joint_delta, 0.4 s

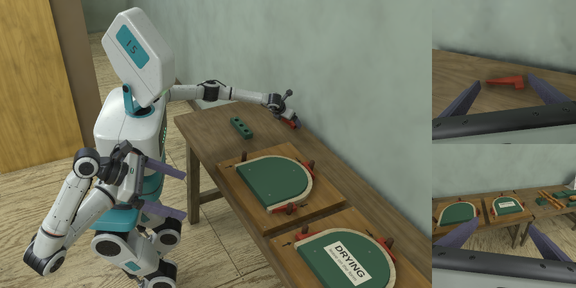R joints 113 125 -36 135 -54 89 22, 242 -387 403, 86 11 -50, 8 -99 -8, 128. L joints 73 35 -73 42 -140 62 64, 716 522 26, 44 49 -76, 75 -67 0, 122. Torso joints 303. Base. Camera 320 -1116 1157, 1 78 -62, 100 1 3

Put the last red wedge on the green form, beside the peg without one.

L499491500479501490495460 B500500500
